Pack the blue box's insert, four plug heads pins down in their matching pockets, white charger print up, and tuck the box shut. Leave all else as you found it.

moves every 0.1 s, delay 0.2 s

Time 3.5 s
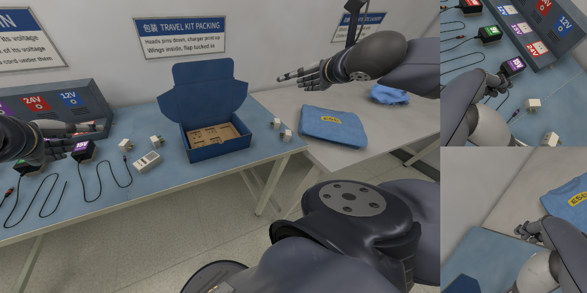C544 R555542370441549563578517560096t515488623i521606624m504606625r487607622l472604602e619523267 L416557320523558578595469495096t515512623i521394624m504394625r487393622l472396602e373549233 E465544

hold
Lm500502500
Li498500500m500519499r500511501l500502501
Li496500500m500544485r500542494l502524507
Li495500500m502554462r502563467l506554496
Lm502539457r503549448l507560468
Li498500500m502516470l505537455
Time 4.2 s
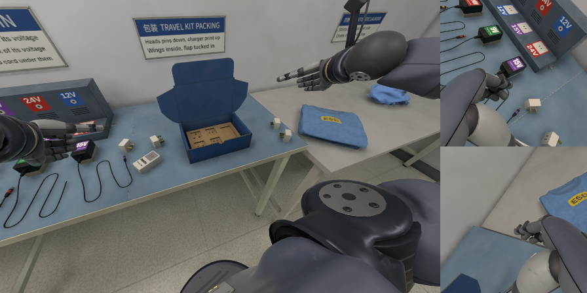C544 R555542370441549563578517560096t515488623i521606624m504606625r487607622l472604602e619523267 L416557320523558578595469495085t515512623i518395624m504430616r487425619l473412608e373549233 E465544

Ll501510466
Lm500501494
Lm500500496r500500498l500498495
Rm500498500 Lr500499496l501499497
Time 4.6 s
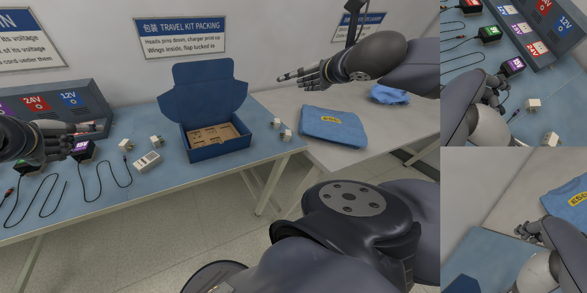C544 R555542370441549563578517560096t515488623i521606624m504606625r487607622l472604602e619523267 L416557320523558578595469495072t515512623i515395624m506456578r490460571l479462564e373549233 E465544

Ri498500500m500481499r500489501l500498501
Ri496500500m500456485r500458494l502476507 Lr500500498l500500499
Ri495500500m502446462r502437467l506446496 Lr500500499
Rm502461457r503451448l507440468
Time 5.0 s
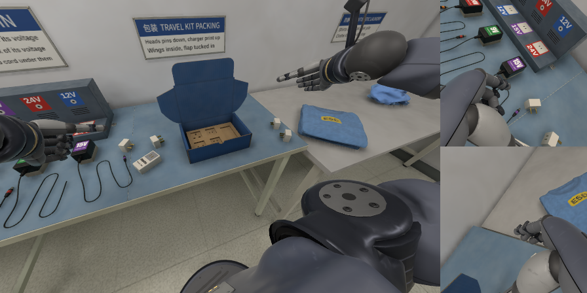C544 R555542370441549563578517560096t515488623i520606624m504593625r487598623l472602604e619523267 L416557320523558578595469495072t515512623i515394624m506456575r490460567l479461560e373549233 E465544

Ri498500500m502484470l505463455
Rl501490466
Rm500499494
Rm500500496r500500498l500502495
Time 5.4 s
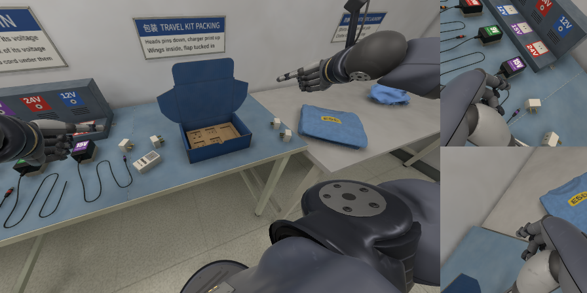C544 R555542370441549563578517560072t515488623i516605624m506544579r490539572l479537569e619523267 L416557320523558578595469495072t515512623i515394624m506456575r490460566l479461560e373549233 E465544

R500498500m500500497r500501496l501501497 L500498500
R500493500r500501496e500494500 L500493500e500494500
R500487500r500500498l500500499e500486500 L500487500e500487500
R500481500r500500499e500480500 L500481500e500481500
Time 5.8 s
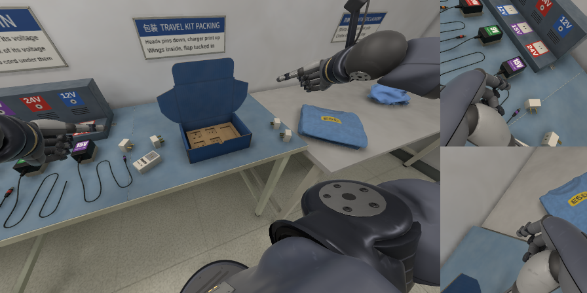C544 R555542370441549563578517560072t515488623i515606624m506544575r490540568l479539560e619523267 L416557320523558578595469495072t515512623i515394624m506456575r490460566l479461560e373548233 E465544

R500477499e500479500 L500477499e500478500
R500473499e500478500 L500473499e500476500
R500475500e500478500 L500475500e500476500
R500479500e500478500 L500479500e500478500
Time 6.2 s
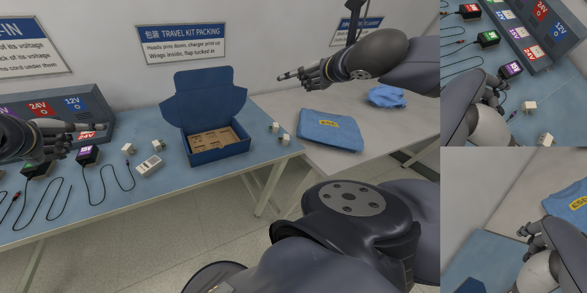C544 R555541370441550563578517560072t515488623i515606624m506544574r490540566l479539560e619523267 L416556320523558578595469495072t515512623i515394624m506456575r490460566l479461560e373548233 E465544

R500479500e500478500 L500479500e500479500
R500477500e500478500 L500478500e500478500
R500478500e500478500 L500478500e500478500
R500479500e500478500 L500479500e500479500
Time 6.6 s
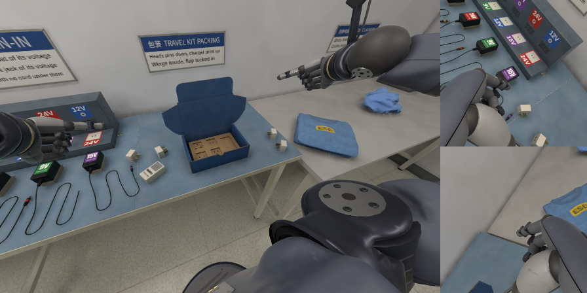C544 R555541370441550563578517560072t515488623i515606624m506544574r490540566l479539560e619522267 L416555320523558578595469495072t515512623i515394624m506456575r490460566l479461560e373546233 E465544

R500479500e500478500 L500478500e500479500
R500478500e500478500 L500478500e500478500
R500477500e500478500 L500478500e500478500
R500478500e500479500 L500479500e500479500
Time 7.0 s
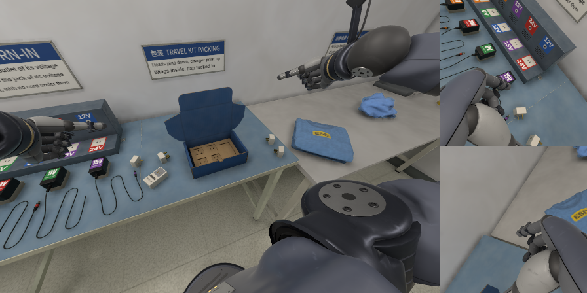C544 R555541370441550563578517560072t515488623i515606624m506544574r490540566l479539560e619522267 L416555320523558578595469495072t515512623i515394624m506456575r490460566l479461560e373547233 E465544

R500480500e500480500 L500480500e500480500
R500483500e500481500 L500482500e500481499
R500488500e501483500 L500488500e499485499
Re501490500 L500495499
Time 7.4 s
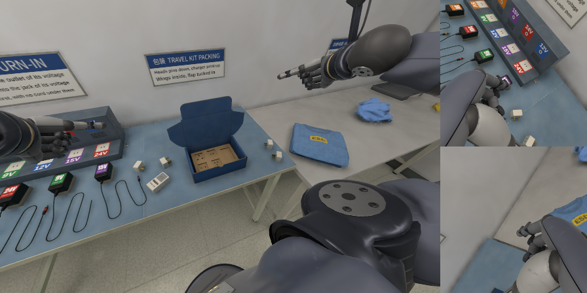C544 R555541370441549563578517560072t515488623i515606624m506544574r490540566l479539560e619522267 L416555320523558578595469495072t515512623i515394624m506456575r490460566l479461560e373547233 E465544

hold
L500500500
hold
hold
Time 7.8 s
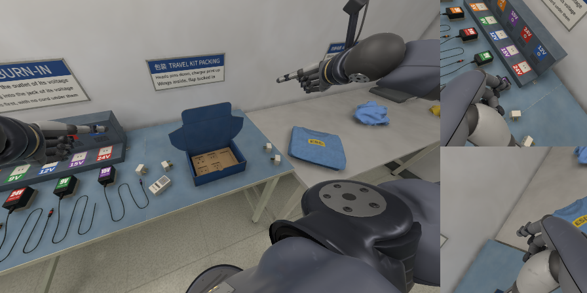C544 R555543370441549563578517560072t515488623i515606624m506544574r490540566l479539560e619524267 L416558320523558578595469495072t515512623i515394624m506456575r490460566l479461560e373549233 E465544

hold
B500500493
B500500481
R501499500 B500500465
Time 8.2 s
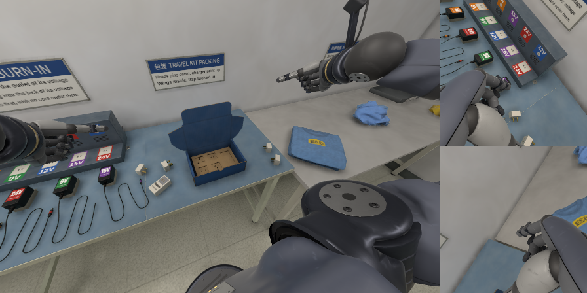C544 R555543370441549563578517560072t515488623i515606624m506544574r490540566l479539560e619524267 L416557320523558578595469495072t515512623i515394624m506456575r490460566l479461560e373549233 E465544

B500500452
R503500499 L502499501 B500500441
B500500433
B500500427
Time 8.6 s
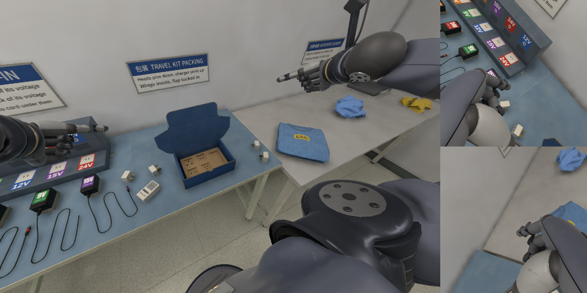C544 R556543370441550563578517560072t515488623i515606624m506544574r490540566l479539560e619524267 L416557320524558578595469495072t515512623i515394624m506456575r490460566l479461560e373549233 E465544

L500500500 B500500426
B500500427
B500500432
B500500439
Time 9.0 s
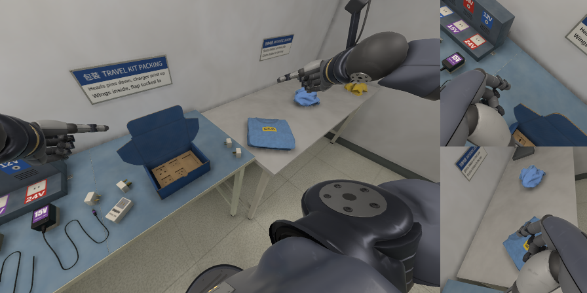C544 R556543370441549563578517560072t515488623i515606624m506544574r490540566l479539560e619524267 L417557320523558578595469495072t515512623i515394624m506456575r490460566l479461560e373549233 E465544

B500500450
B500500463
R498499500 B500500477
L498500499
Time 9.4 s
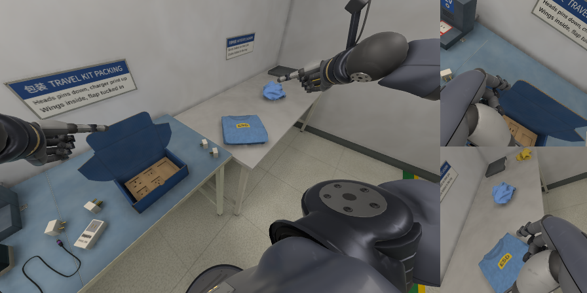C544 R556543370440549563578517560072t515488623i515606624m506544574r490540566l479539560e619524266 L416557320523558578595469495072t515512623i515394624m506456575r490460566l479461560e373549233 E465544

L498500498
R498500500
hold
hold
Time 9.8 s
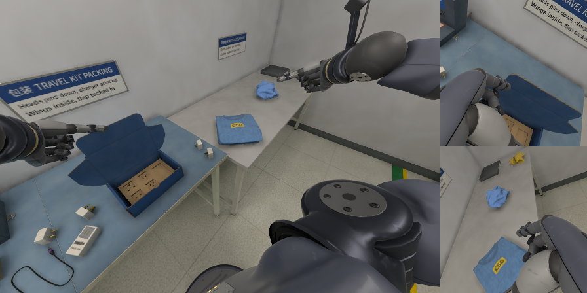C544 R555543370441549563578517560072t515488623i515606624m506544574r490540566l479539560e619524267 L416557320523558578595469495072t515512623i515394624m506456575r490460566l479461560e373549233 E465544

hold
E503500
E521501
E552502
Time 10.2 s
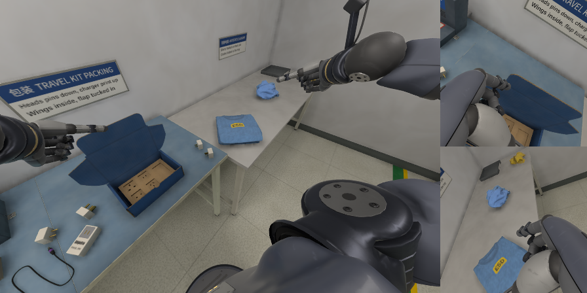C544 R555543370441549564578517560072t515488623i515606624m506544574r490540566l479539560e619524267 L416557320524558578595469495072t515512623i515394624m506456575r490460566l479461560e373549233 E465544

E585503
E607504
E610504
E594504
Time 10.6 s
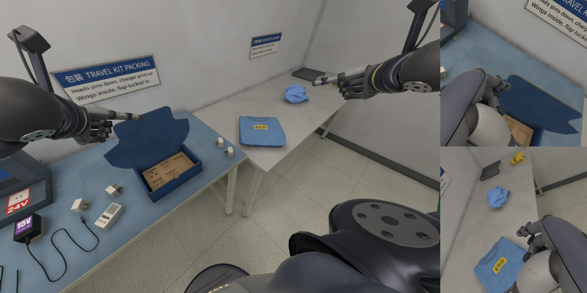C545 R593542348461549578592517535072t515488623i515606624m506544574r490540566l479539560e624523231 L445557340545558568589469468072t515512623i515394624m506456575r490460566l479461560e379549269 E482545

E562503
hold
hold
hold
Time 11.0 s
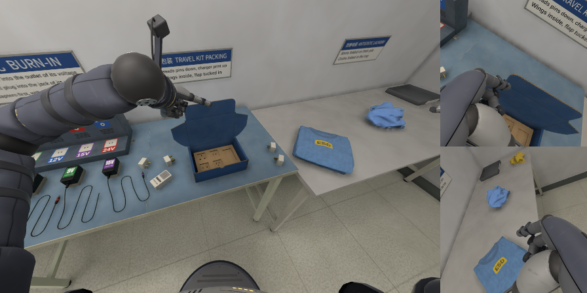C546 R626542312488549586599517504072t515488623i515606624m506544574r490540566l479539560e618523191 L483557351564558550574469441072t515512623i515394624m506456575r490460566l479461560e397548305 E501546

hold
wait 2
Rt500503501i500497501 L495508497501504501500t500497501i500503501
Rt500511502i500489502 L489517494501508503500t500489502i500511502
Rt500511501i500489501 L483526491502512504500t500489501i500511501
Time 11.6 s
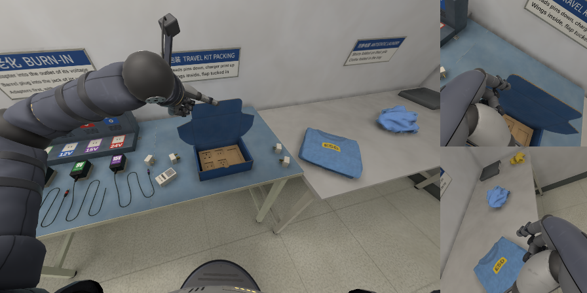C546 R627542310489549586599517502072t515488623i515605624m506544574r490540566l479539560e618523189 L485557351565558549573469439072t515512623i515395624m506456575r490460566l479461560e397549306 E501546

Rt500505500i500494500 L479531489502514504500t500495500i500506500
Rt500502500i500497500 L477535487503515505500t500497500i500504500
Rt500502500i500497500 L477536487503516505500t500499500i500502500
Rt500508501i500491501m500500498r500500498l500500498 L477537486504516506500t500494501i500507501m500500499r500500499l500500499
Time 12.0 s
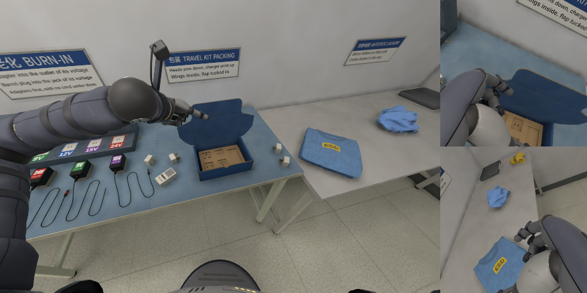C546 R627542310489549586599517503056t515498624i515594625m506544574r490540566l479539560e618523189 L478569347569561538563475426056t515502624i515406625m506456575r490460566l479461560e383557294 E501546

Rt500502500i500498500m501500500r500500499l501500500 L476538486504516507500t500498500i500501500r499500500l501500500
Ri500503500m500500501r500500501 L475539485505515508500t500496500i500504500r500500499
Rm500500501r500500501l500500501 L475539485505514508500t500491500i500510500m500500497r500500497l500500498
L477537486505513508500t499500500i499500500m500500501r501500500l500501500
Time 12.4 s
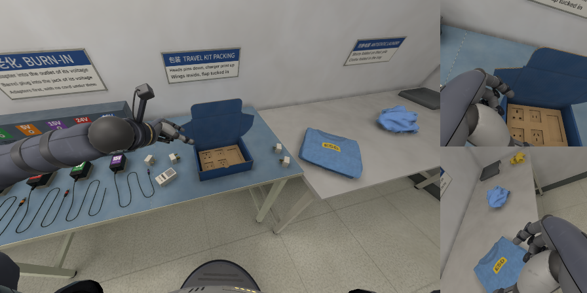C546 R627542310489549586599517503049t515502625i515589626m507544574r490540565l479539559e618523189 L468585341571566525545485412050t515498625i515410626m506456574r490460566l479461559e369562275 E501546

L480534487505511508500i500494500r500500501l500500501
L484528490504509507500t500505499m500500502
L488521492503507505500
L493511496502504503500
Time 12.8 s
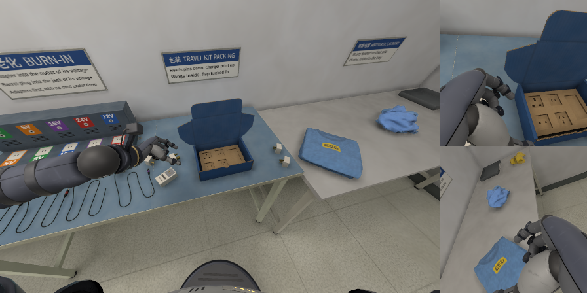C546 R627542310489549586599517503052t515501625i515593626m506544574r490540566l479539560e618523190 L458601335566573518530497405048t515496625i515410626m506456574r490460566l479461560e364562260 E501546

hold
hold
L500500500
hold
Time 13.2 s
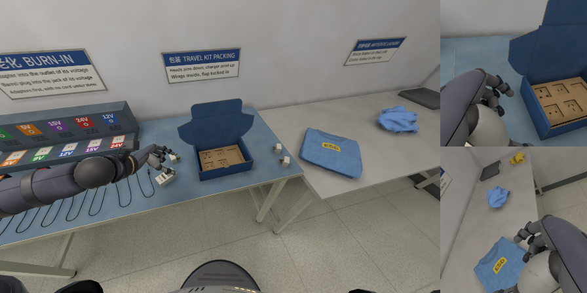C546 R627542310489549586599517502052t515501625i515593626m506544574r490540566l479539560e618523189 L455605333564575517525500403050t515498624i515409626m506456574r490460566l479461560e363561257 E501546

R499500501500500501500
R496501503501499503500
R493503506501498506500e502499504
R489505509501497509500e503497506
R485506512502497512500e505498509
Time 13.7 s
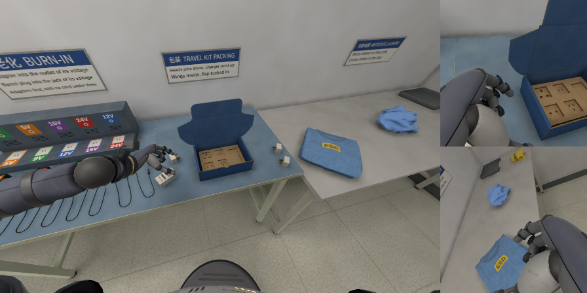C546 R625543312486548587598521504053t515501625i515593626m506544574r490540566l479539560e618523190 L455605333565575517525500403050t515498624i515409626m506456574r490460566l479461560e363561258 E501546

R480507514503496516500e506499511
R476508516503496520500e507499513
R473508518503496523500e508498515
R470507520503496527500e509499517
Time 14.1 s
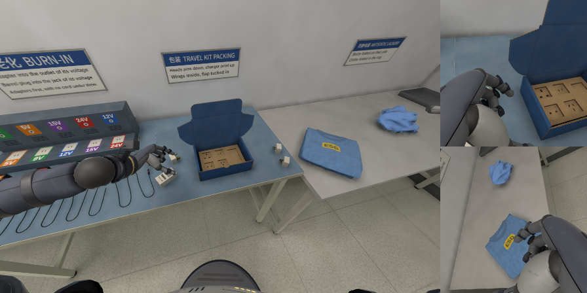C546 R616545318471540587590543510053t515501625i515593626m506544574r490540566l479539560e621522195 L455605333564575517525500403050t515498624i515409626m506456574r490460566l479461560e363561258 E501546

R467506520503496530500e509500519
R465504521502497534500e511502521
R465501521501499537500e511503523
R465499521500500540500e511504523
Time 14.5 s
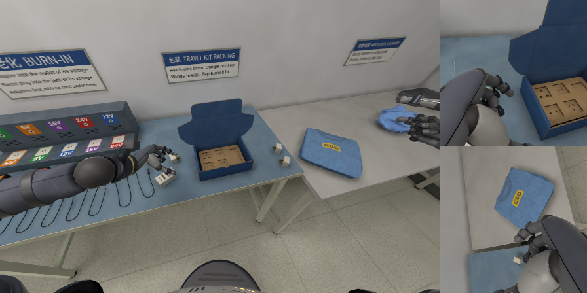C546 R602547327454519586562576517053t515501625i515593626m506544574r490540566l479539560e625522203 L455605333564575517525500403050t515498624i515409626m506456574r490460566l479461560e363561258 E501546

R467497521500501544500e511508525
R470495522498503547500e512511525
R475493523496506549500e512513526
R481493523494508551500e511515526
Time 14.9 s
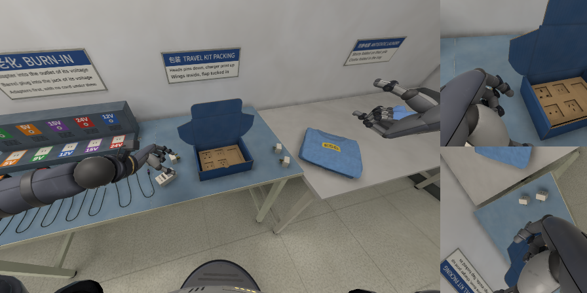C546 R589545335452492587513598516053t515501625i515593626m506544574r490540566l479539560e629524211 L455605333564575517525500403050t515498624i515409626m506456574r490460566l479461560e363561257 E501546

R489493524492509554500e510517525
R497496526490511556500e510521524
R506501527487513556500e509524524
R513508527485515557500e508526522
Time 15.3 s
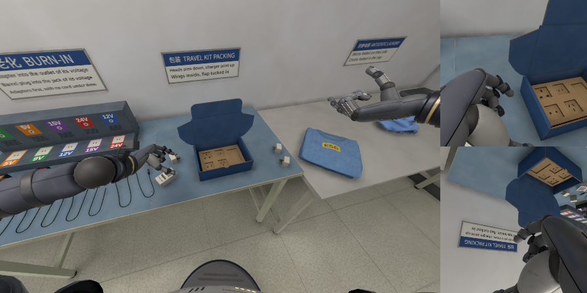C546 R584541347483473595434574510053t515501625i515593626m506544574r490540566l479539560e634531225 L455605333565575517525500403050t515498624i515409626m506456574r490460566l479461560e363561258 E501546

R520516526483517558500
R524526524481519557500
R528536521480520557500
R530546517478521556500
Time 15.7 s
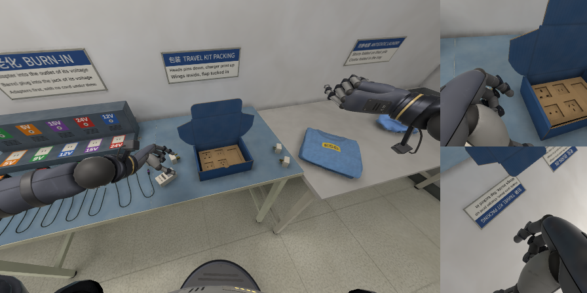C546 R593549358522501598402503522053t515501625i515593626m506544574r490540566l479539560e637542233 L455605333564575517525500403050t515498624i515409626m506456574r490460566l479461560e363561257 E501546

R528554512477522555500
R526559507477523554500
R522558504479522551500e497548505
R516555502482520547500e493556504
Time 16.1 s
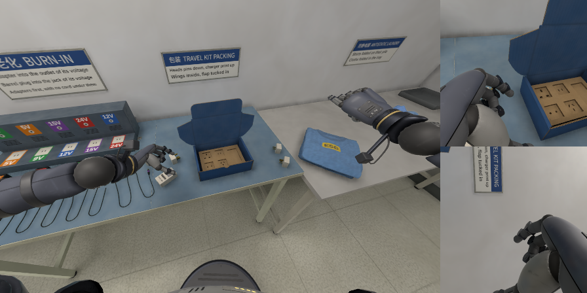C546 R606573363528555579439446559053t515501625i515593626m506544574r490540566l479539560e638557237 L455605333564575517525500403050t515498624i515409626m506456574r490460566l479461560e363561257 E501546

R509552500484517542500e489557503
R503545500487514537500e486553502
R498539500489511533500e483550502
R494536499491508531500e480547502
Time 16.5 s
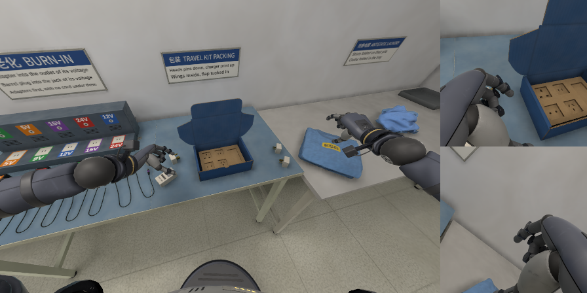C546 R609595363504580560490441580053t515501625i515593626m506544574r490540566l479539560e635574238 L455605333564575517525500403050t515498624i515409626m506456574r490460566l479461560e363561257 E501546

R491534499492506529500e478544501
R488532498492505527500e477539502
R486529497492504525500e477535502
R485526497493503524500e477531501
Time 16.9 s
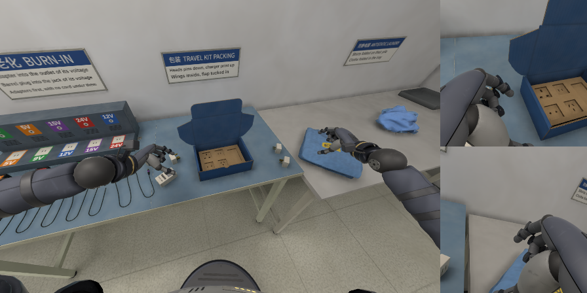C546 R604612362468581549527458587053t515501625i515593626m506544574r490540566l479539560e624598239 L455605333564575517525500403050t515498624i515409626m506456574r490460566l479461560e363561257 E501546

R484523497494502522500e478528501
R484520496494501520500e479524500 L500500500
R485518496495501518500e481520500
R486514497496501515500e483516500
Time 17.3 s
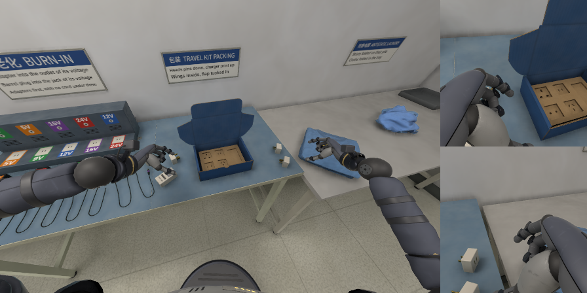C546 R597622360444571543540479589053t515501625i515593626m506544574r490540566l479539560e615611239 L455605333564575517525500403050t515498624i515409626m506456574r490460566l479461560e363561257 E501546

R488511497497501513500e485514500
R490508498497500511500e488511500
R493506498498500508500e491508501
R495504499499500505500e494505500
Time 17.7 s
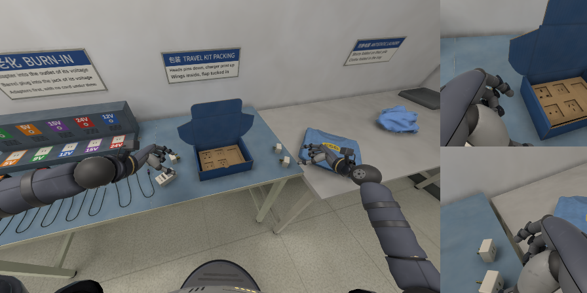C546 R591626359431560540544492589053t515501625i515593626m506544574r490540566l479539560e608617239 L455605333565575517525500403050t515498624i515409626m506456574r490460566l479461560e363561258 E501546

Re497502500
hold
R500500500
hold
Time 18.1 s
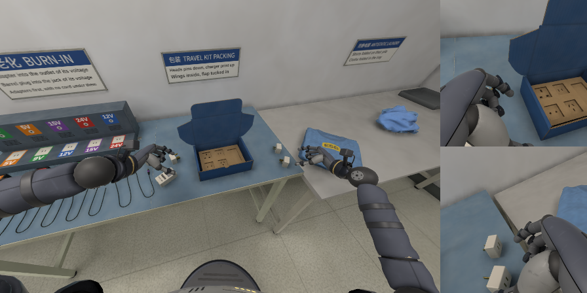C546 R589627359428557539545495589053t515501625i515593626m506544574r490540566l479539560e607618239 L455605333565575517525500403050t515498624i515409626m506456574r490460566l479461560e363561257 E501546

hold
R493510503500499500500t500504500i500496500
R486520506500498500500
R484525507500498500500i500496500
R486523506500499500500t500503500i500496500
R488519505t500503500i500496500
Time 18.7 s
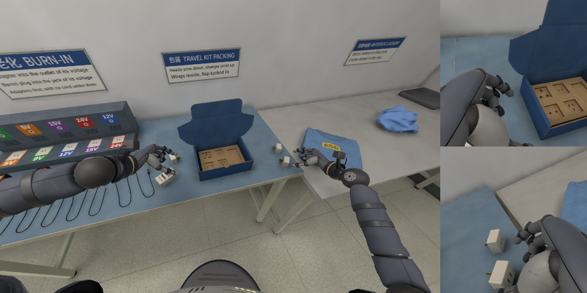C546 R585634361427557538543495590047t515505625i515589626m506544574r490540566l479539560e603620241 L455605333564575517525500403050t515498624i515409626m506456574r490460566l479461560e363561257 E501546

R491514503t500503500i500496500
R496508501t500503500i500496500
Rt500503500i500496500
R500500500t500503500i500496500
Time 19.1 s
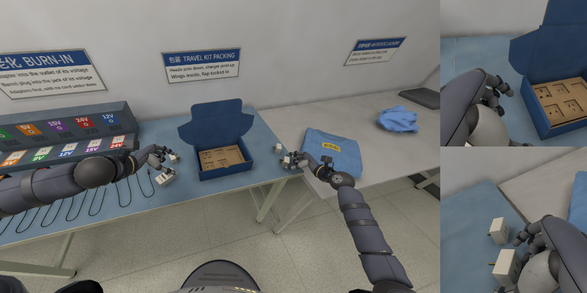C546 R581641362427557538542495590041t515508625i516584626m506544574r490540566l479539560e600622242 L455605333565575517525500403050t515498624i515409626m506456574r490460566l479461560e363561257 E501546

Rt500503500i500496500
Rt500503500i500495500
Rt500503500i500495500
Rt500504500i500495500
Rt500504500i500494500
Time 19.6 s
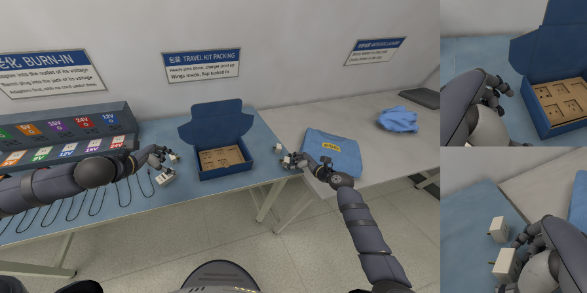C546 R581641362427557538543495590033t515512625i516577626m506544574r490540566l479539560e600623242 L455605333565575517525500403050t515498624i515409626m506456574r490460566l479461560e363561257 E501546

Rt500504500i500494500
Rt500504500i500494500
Rt500505500i500494500
Rt500501500i500498500
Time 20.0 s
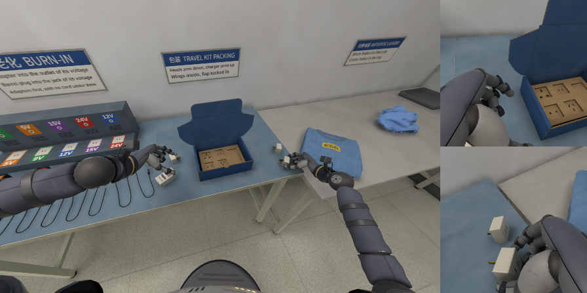C546 R581641362427557538543495590025t515517625i516570626m506544574r490540566l479539560e600623242 L455605333565575517525500403050t515498624i515409626m506456574r490460566l479461560e363561257 E501546

R500499500500499500500t500507499i500492498m500500499r500500499l500500499
R499491500501497499500t500514497i501486496m500500497r500500497l501500497
R498483500503494497500t501519496i502483494
R494479500506490494500i502484495m500500497r500500497l501501497
R490479500507487492500t502520496i503482495m500500497r500500497
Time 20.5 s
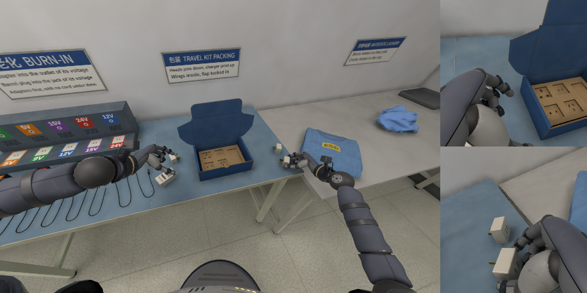C546 R581638362427558536540493592023t515518624i515568625m506544572r490540564l479539558e602621243 L455605333565575517525500403050t515498624i515409626m506456574r490460566l479461560e363561257 E501546

R486481500508486492500m500500497r500500497l500500498
R484483500509485492500m500500497r500500497l500500498
R482484499509484492500
R481485499509484493500m500500497r500501497l500501498
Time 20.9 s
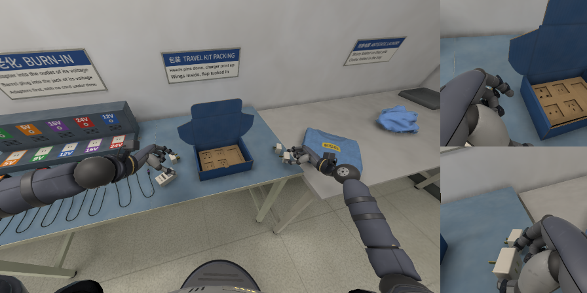C546 R576630362427562529521480596023t515518624i516568625m506544569r490540561l479540555e605618247 L455605333565575517525500403050t515498624i515409626m506456574r490460566l479461560e363561257 E501546

R479486499509484494500
R478487499509485494500t502519496m500500497l500501498
R478488499510485494500r499501499
R478489499510485494500
